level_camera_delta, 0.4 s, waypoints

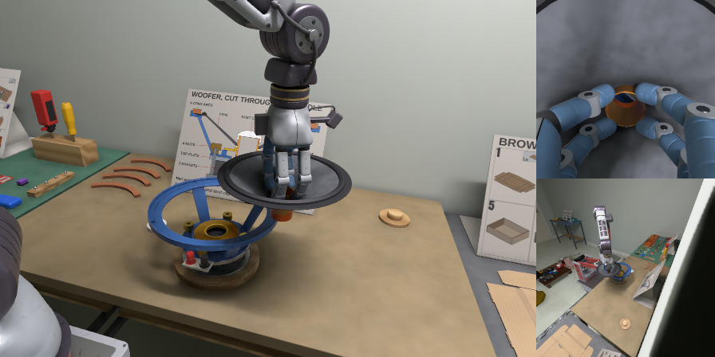R 39 280 523, 1 100 2, 26 1 -97, 18, tips 18 -17 145, 18 17 146, -18 18 146, -18 -17 146. Base. Camera 488, 2 45 89, 100 -5 0

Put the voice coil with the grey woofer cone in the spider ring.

R418519533501500501485t500507497i500488496m501491497r500510496 B500500500
